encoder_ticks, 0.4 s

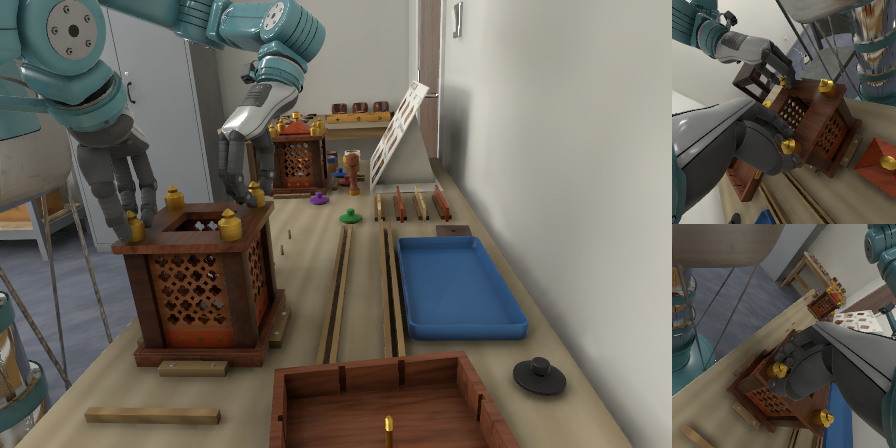R joints 54 39 -76 116 76 -59 -30, 318 -52 1000, 1 0 -100, -13 99 -1, 26, tips 15 26 124, 24 67 126, 6 67 125. L joints 68 27 -82 79 103 -68 -69, 430 62 1000, 0 2 -100, 39 92 2, 26, tips 15 -26 124, 24 -68 125, 6 -67 125. Torso joints 450. Base. Camera 590 -494 1153, -9 94 -34, 100 8 -5
2659,2497,1188,3365,2911,1373,1707,26,15,26,124,24,67,126,6,67,125,2825,2352,1117,2949,3224,1279,1259,26,15,-26,124,24,-68,125,6,-67,125,450,0,0,2048

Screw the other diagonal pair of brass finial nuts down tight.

2752,2352,1145,3149,3170,1135,1159,26,15,26,124,24,67,125,7,67,125,2767,2475,1118,3214,2829,1491,1989,26,16,-26,124,23,-68,125,6,-67,125,450,0,0,2048
